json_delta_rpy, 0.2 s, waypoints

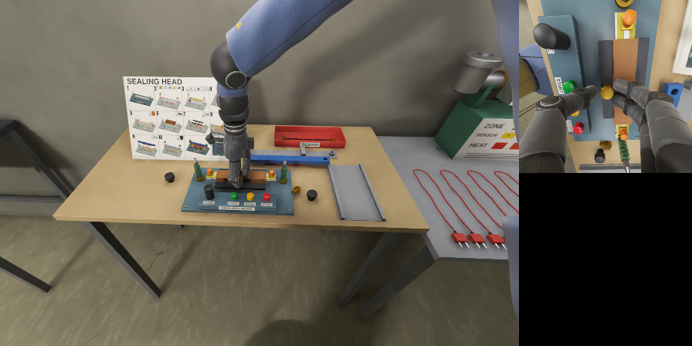R 656 20 63, -1 1 -100, 98 -22 -1, 24, tips 0 -24 177, 15 22 178, -15 22 178. Base. Head -4 43. Camera 140 -10 570, 72 -5 -69, -7 -100 0

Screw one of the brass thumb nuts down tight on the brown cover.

{"arm": {"position": {"x": -1.0, "y": 2.1, "z": 0.7}, "rotation": {"roll": -0.1, "pitch": 0.1, "yaw": 1.8}, "thumb": {"thumb_x": 0.0, "thumb_y": -0.3, "thumb_z": -0.6}, "index": {"index_x": 0.0, "index_y": -0.9, "index_z": -0.1}, "middle": {"middle_x": 0.0, "middle_y": 0.8, "middle_z": 0.2}}}
